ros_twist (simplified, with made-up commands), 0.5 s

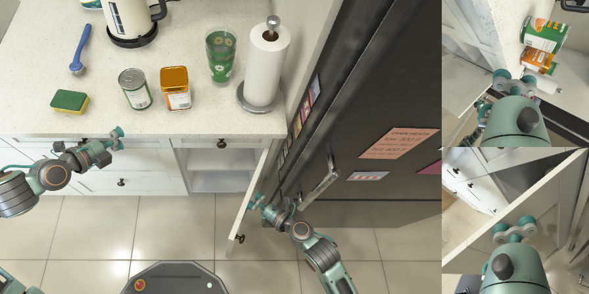R 428 -313 257, 65 67 -36, 65 -74 -20, 40. L 525 72 512, 71 -58 -41, 32 -25 91, 40. Camera 164 -201 1178, 45 0 -89, 0 -100 0

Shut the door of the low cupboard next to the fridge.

right_twist: {linear: {x: 0.117, y: 0.139, z: 0.011}, angular: {x: -0.24, y: -0.22, z: -0.04}}
right_gripper: {position: 0.040}
left_twist: {linear: {x: 0.000, y: 0.000, z: 0.000}, angular: {x: 0.00, y: 0.00, z: 0.00}}
left_gripper: {position: 0.040}
